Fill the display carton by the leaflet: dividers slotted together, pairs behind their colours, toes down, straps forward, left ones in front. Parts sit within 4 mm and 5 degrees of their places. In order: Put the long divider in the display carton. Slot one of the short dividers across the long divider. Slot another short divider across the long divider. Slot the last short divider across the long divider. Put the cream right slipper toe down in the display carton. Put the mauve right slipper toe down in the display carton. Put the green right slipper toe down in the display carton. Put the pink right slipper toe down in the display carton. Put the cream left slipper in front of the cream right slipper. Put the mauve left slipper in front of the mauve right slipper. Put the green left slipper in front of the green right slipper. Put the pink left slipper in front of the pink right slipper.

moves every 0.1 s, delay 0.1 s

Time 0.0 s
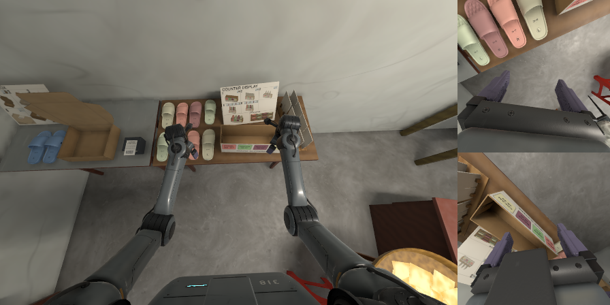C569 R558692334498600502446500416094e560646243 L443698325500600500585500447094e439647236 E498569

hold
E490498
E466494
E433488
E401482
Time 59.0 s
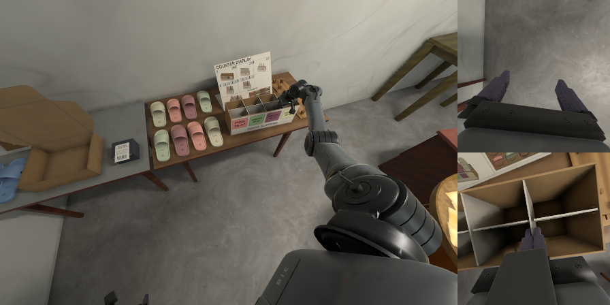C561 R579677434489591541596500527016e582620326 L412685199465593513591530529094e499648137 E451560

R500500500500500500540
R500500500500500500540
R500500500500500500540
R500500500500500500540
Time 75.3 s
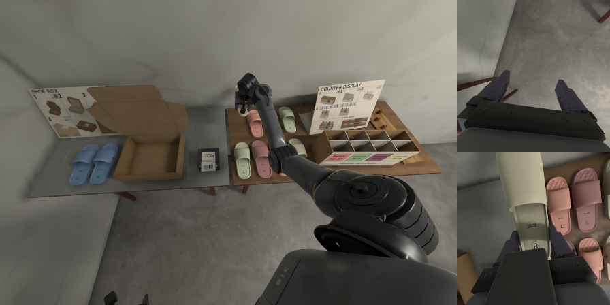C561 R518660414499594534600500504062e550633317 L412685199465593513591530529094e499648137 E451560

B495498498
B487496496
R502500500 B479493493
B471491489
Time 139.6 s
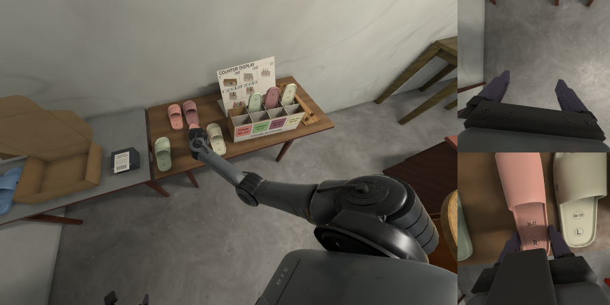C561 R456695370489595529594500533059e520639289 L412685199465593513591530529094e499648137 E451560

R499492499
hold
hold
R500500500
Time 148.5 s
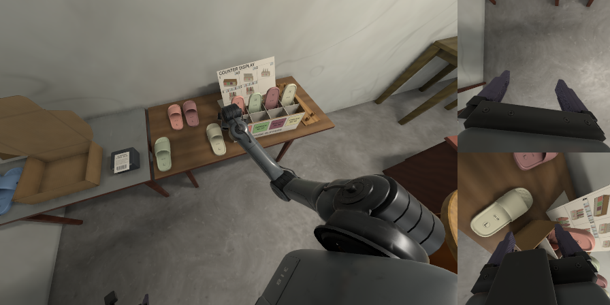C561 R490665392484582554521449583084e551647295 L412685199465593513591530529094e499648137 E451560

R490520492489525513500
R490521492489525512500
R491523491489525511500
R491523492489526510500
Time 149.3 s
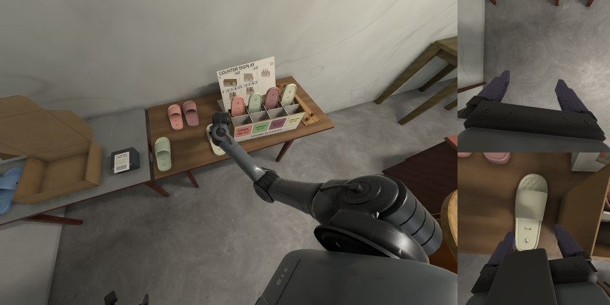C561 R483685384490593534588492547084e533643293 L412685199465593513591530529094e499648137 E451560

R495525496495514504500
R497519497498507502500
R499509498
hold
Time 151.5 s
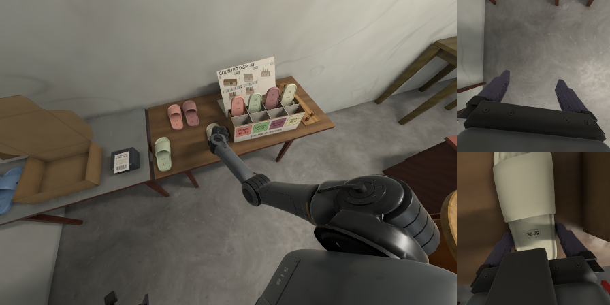C561 R481710383491595530595500530094e525641290 L412685199465593513591530529094e499648137 E451560

hold
R500500500500500500464
hold
hold
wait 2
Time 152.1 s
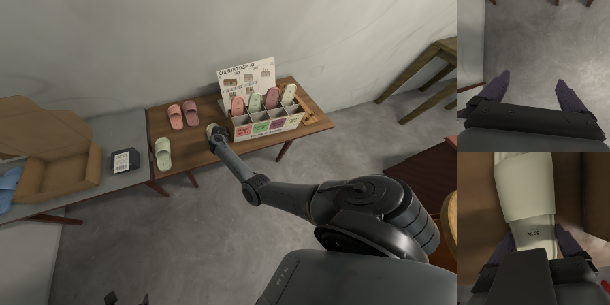C561 R481710383491595530595500530080e525641290 L412685199465593513591530529094e499648137 E451560

hold
hold
hold
R500495499
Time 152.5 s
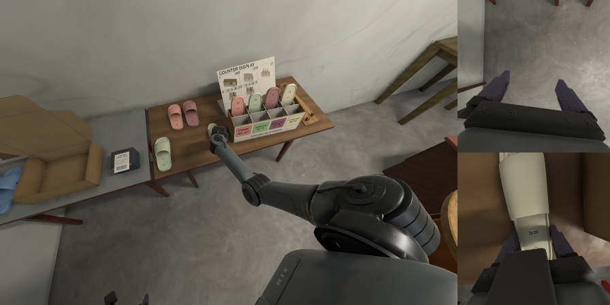C561 R481710383491595530595500530063e525641290 L412685199465593513591530529094e499648137 E451560

R501485497
R502475496
R502468495
R501468495
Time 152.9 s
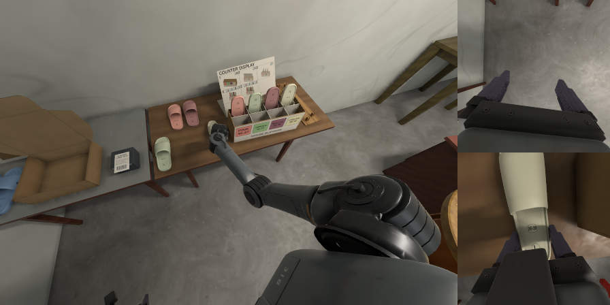C561 R482700381491595530595500530062e527643289 L412685199465593513591530529094e499648137 E451560

R501474496
R500483498
R500493499
hold
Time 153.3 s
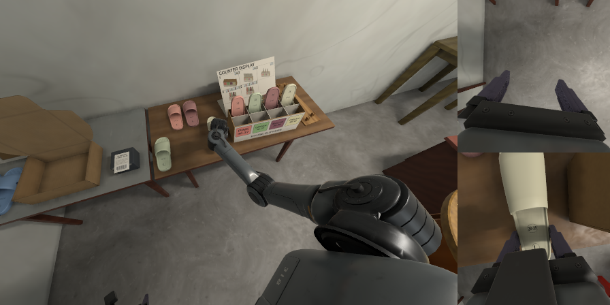C561 R482693380491595529595500530062e530644290 L412685199465593513591530529094e499648137 E451560

hold
R502487506503497499500
R505472511506493499500
R509458517509488498500
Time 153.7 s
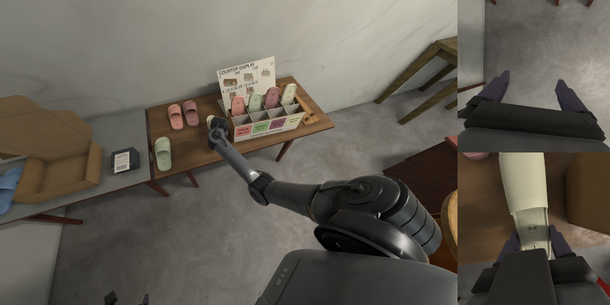C561 R483687382490594533594498535062e533644292 L412685199465593513591530529094e499648137 E451560

R513450521512483496500
R516449522514479493500
R518455522515477491500
R521463520514477490500
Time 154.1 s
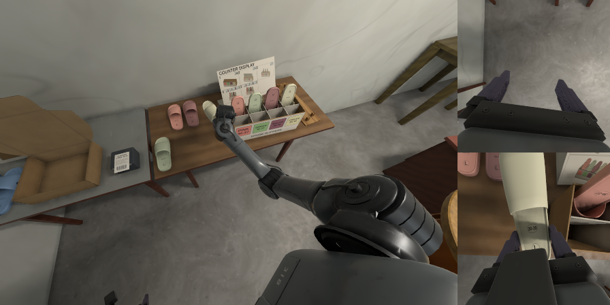C561 R489666391487587548578480559062e544645298 L412685199465593513591530529094e499648137 E451560

R522468519514477489500
R523473518514477487500
R522475517513478486500
R522477517513478485500
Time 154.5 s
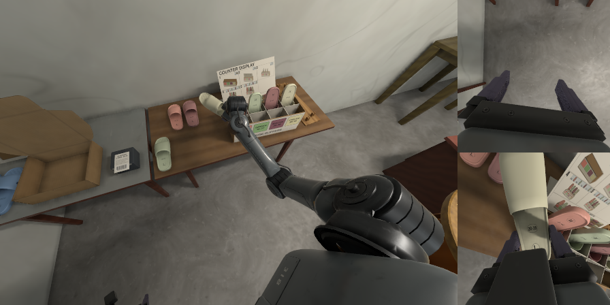C561 R499653399484579559547454575062e551646298 L412685199465593513591530529094e499648137 E451560

R522479516512478485500
R521481514512479484500
R520481514512480483500
R520481514512480483500
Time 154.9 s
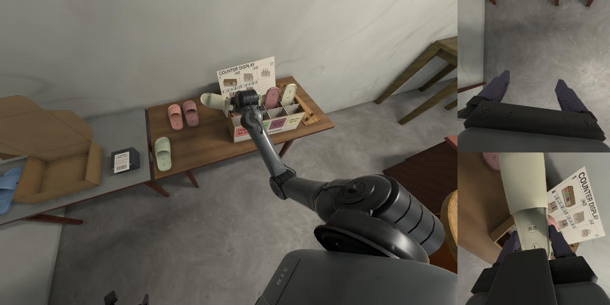C561 R509644406482572567507433574062e554647297 L412685199465593513591530529094e499648137 E451560

R520482514512480483500
R519483512512481482500
R519483512512482481500e504499502
R519484512512482480500
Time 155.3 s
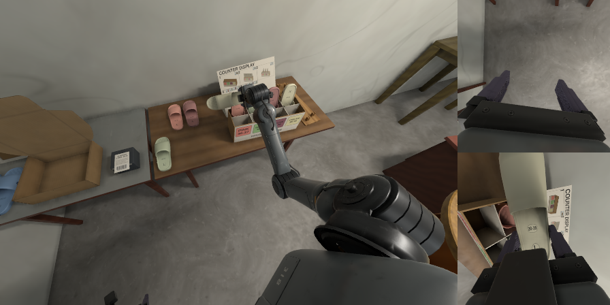C561 R517636411480564574467425557062e555647297 L412685199465593513591530529094e499648137 E451560

R518484512512482480500
R518484512511483480500
R518484512511483479500
R518485512511483479500
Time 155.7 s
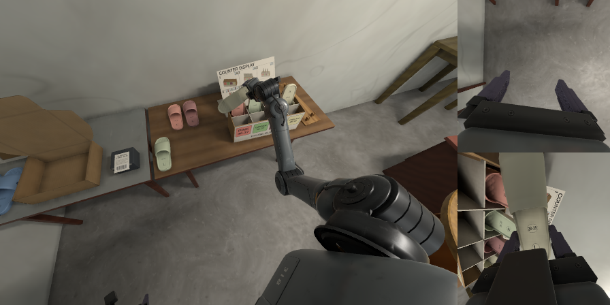C561 R525629417479557579431434530062e559645300 L412685199465593513591530529094e499648137 E451560

R519486512511484479500
R518485511511485478500e519494510
R519485511512485478500
R519485512511485478500
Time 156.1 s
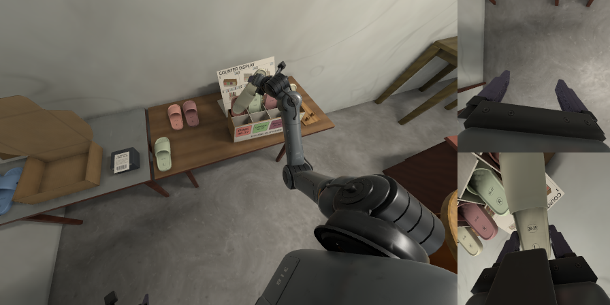C561 R533623422478551583409459501062e568642305 L412685199465593513591530529094e499648137 E451560

R519485512511485477500
R521484513511486477500
R522483513510488478500e531484511
R521484513507492486500e519486510
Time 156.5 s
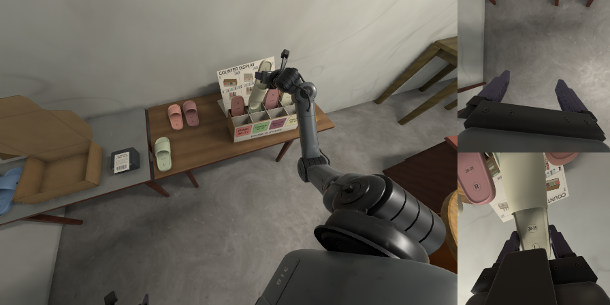C561 R542616427477545586403494477062e582636310 L412685199465593513591530529094e499648137 E451560

R518488511503496494500e509490509
R510493506501499498500e503494506
hold
R500499500
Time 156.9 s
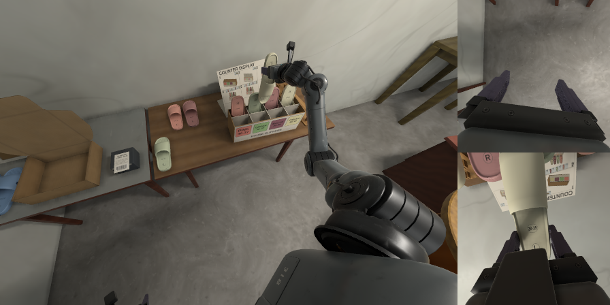C561 R547613430476544587404501473062e584633313 L412685199465593513591530529094e499648137 E451560

hold
B500499500
B494495500
B484487500
B473477500
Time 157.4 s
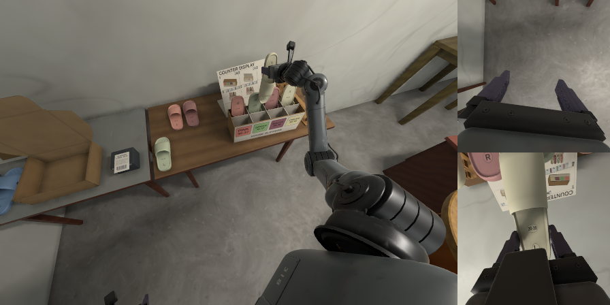C561 R547613430476544587404500474062e587633313 L411685199465593513591531529094e501648137 E451560

B464469500
B458464500
B455463500
B455463499
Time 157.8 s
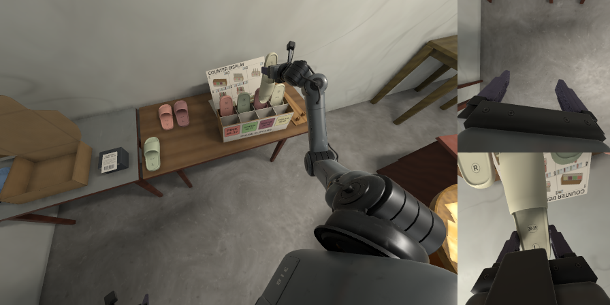C561 R547613430476544587404501474062e588633312 L412685199465593513591530529094e502648137 E451560

B459466499
B466471500
B476479500
B487489500
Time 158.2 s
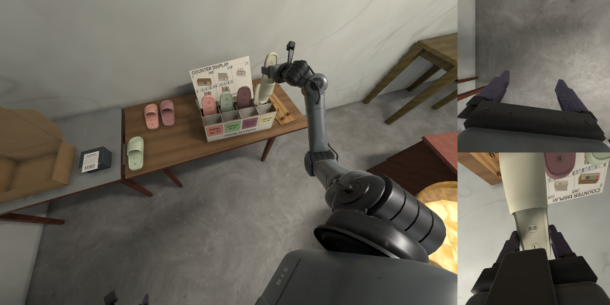C561 R548613430476544587404501473062e585633313 L413685199465593513591530529094e500648137 E451560

hold
hold
hold
hold
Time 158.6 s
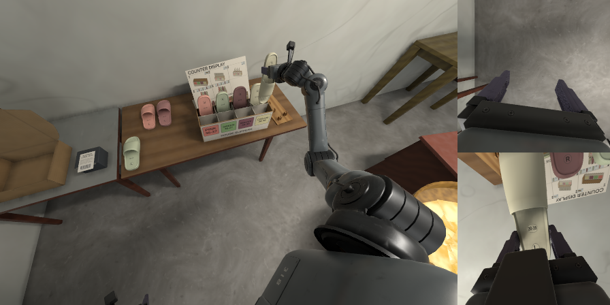C561 R547613430476544587404500474062e585633313 L412685199465593513591530529094e499648137 E451560

hold
hold
hold
R500505501
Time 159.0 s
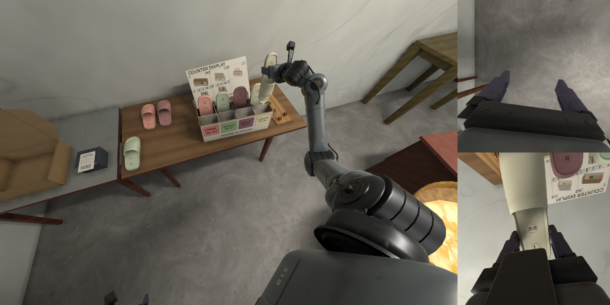C561 R547613430476544587404501474062e585633313 L412685199465593513591530529094e499648137 E451560

R501511501
R500512500
R500510500
hold
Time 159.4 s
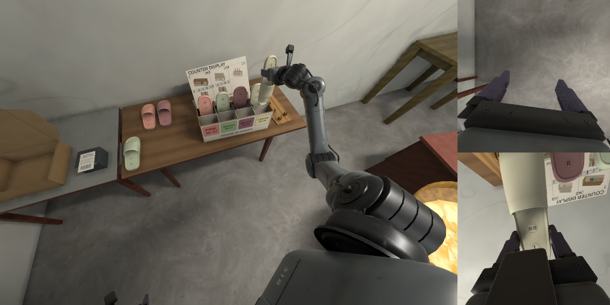C561 R547617430476544587404501473062e586634311 L412685199465593513591530529094e499648137 E451560

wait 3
R500500500
hold
hold
R499511500
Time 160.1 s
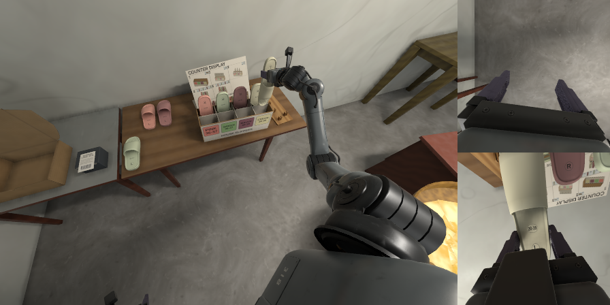C561 R548618430476544587404501474062e586634310 L412685199465593513591530529094e499648137 E451560

R499524500e504507489
R500535500e505509485
R499539500e505509484
R500540500e505508485
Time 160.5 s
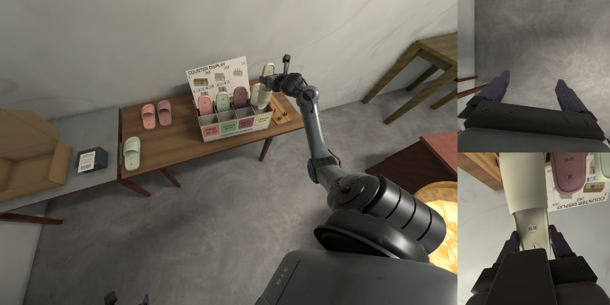C561 R547629431476544587404501473062e588637305 L412685199465593513591530529094e499648137 E451560

R500539500e504507487
R500537500e502506489
R500536499e500506491
R500535499e499505492
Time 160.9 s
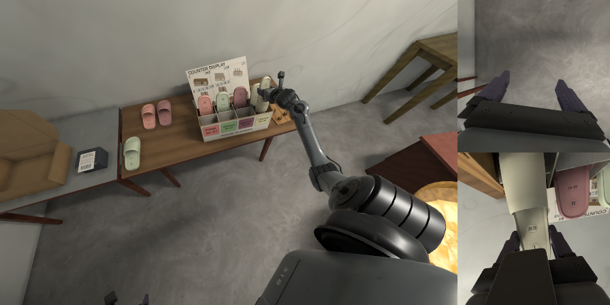C561 R547646431476544587404501474062e589640300 L412685199465593513591530529094e499648137 E451560

R500534500e498505494
R500526500e498503496
R500519500e498502497
R501514500e498501498
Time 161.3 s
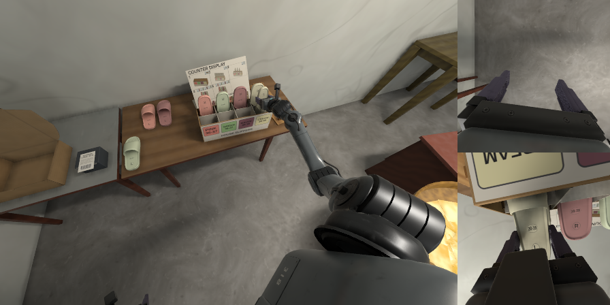C561 R547659431476544587404501474062e589642298 L412685199465593513591530529094e499648137 E451560

R500511500
R500506500
hold
hold
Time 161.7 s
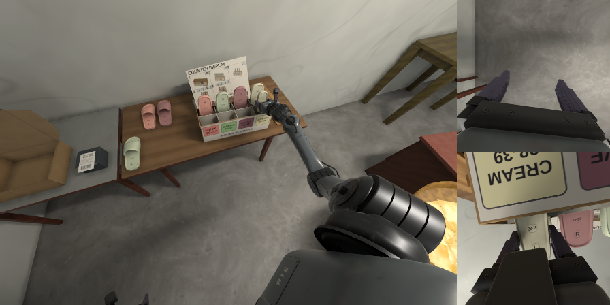C561 R547663430477544587404501474062e588642297 L412685199465593513591530529094e499648137 E451560

hold
hold
R500500500500500500526
hold
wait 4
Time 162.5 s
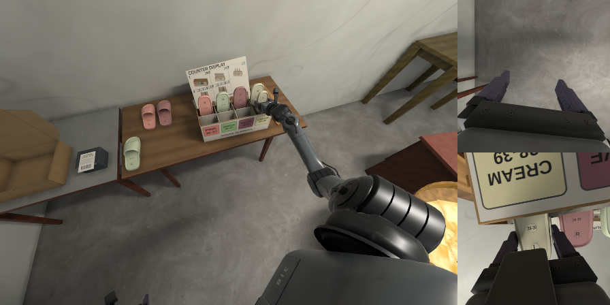C561 R547663430477544587404501474084e588642297 L412685199465593513591530529094e499648137 E451560

hold
hold
R501496495
R504490486
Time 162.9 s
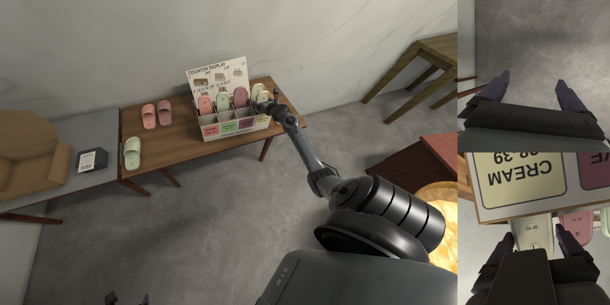C561 R547663430477544587404501474088e589642296 L412685199465593513591530529094e499648137 E451560

R506483479
R506475477e511504484
R505464483e508501491
R502455492e504497503
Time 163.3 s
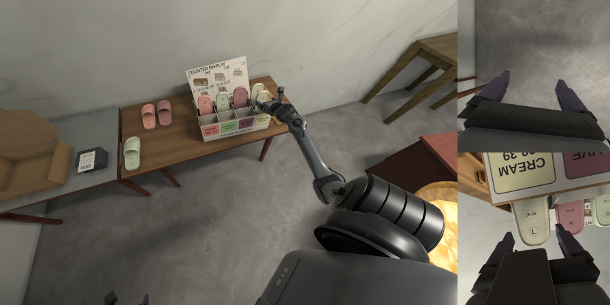C561 R550652421477544587404501474088e593643291 L412685199465593513591530529094e499648137 E451560

R501456498e501495511
R500467500e499496511
R500481500
R499492500
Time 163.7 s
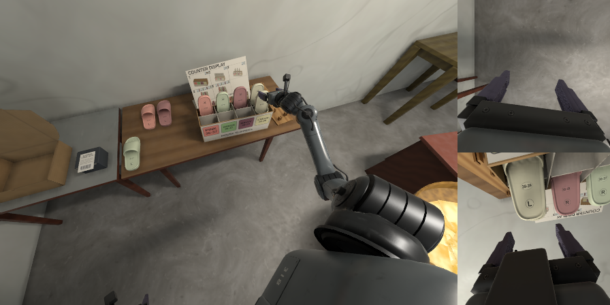C561 R550637420477544587404501474088e594641294 L412685199465593513591530529094e499648137 E451560

hold
hold
hold
B503501501
B509502503
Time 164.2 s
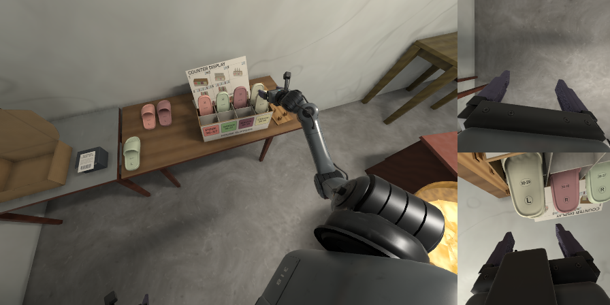C561 R550636420477544587404501474088e593641295 L412685199465593513591530529094e499648137 E451560

B518504507
B528507511
B538510514
B546512517
